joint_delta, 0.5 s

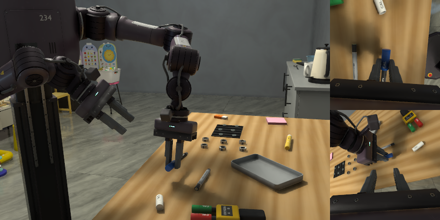R joints 38 13 -46 105 -64 -44 -74, 473 137 933, 35 65 -68, 49 -74 -45, 38. L joints 71 50 -81 85 -74 -6 -115, 529 248 810, 7 -16 -98, -84 -54 2, 17. Torso joints 696. Camera 1213 -183 1178, -83 50 -26, 52 85 -3

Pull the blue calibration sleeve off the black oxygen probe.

R500500500500501500499500 L462550561532540548656483
